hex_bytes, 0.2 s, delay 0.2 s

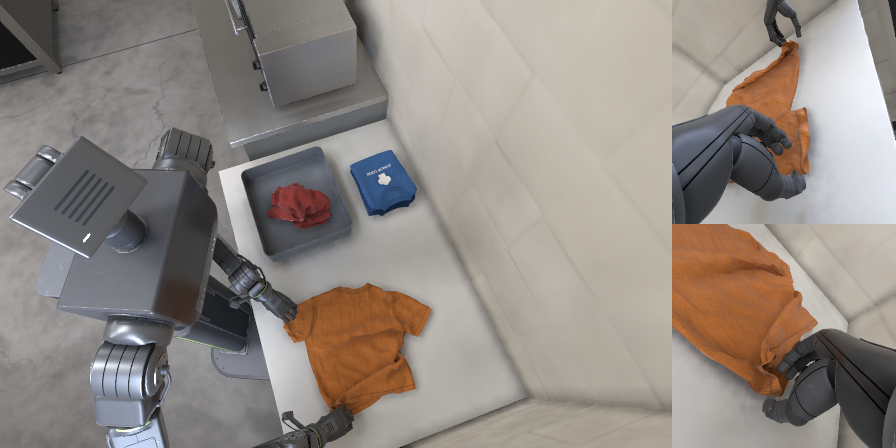R -61 1176 -83, 5 100 3, 87 -6 48, 33, tips 12 17 104, 17 62 105, 3 62 105, -11 63 102, -23 64 92. L -228 1178 202, 7 100 -5, -80 9 59, 33, tips 12 -16 105, 18 -62 106, 3 -62 105, -11 -63 102, -23 -64 92. Base. Camera 1208, -5 92 40, 100 5 0

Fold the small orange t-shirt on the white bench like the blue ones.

8017FE80E80080080099180080080080080080080080080080080080080080080080280180E800800800956800800800800800800800800800800800800800800800800800800
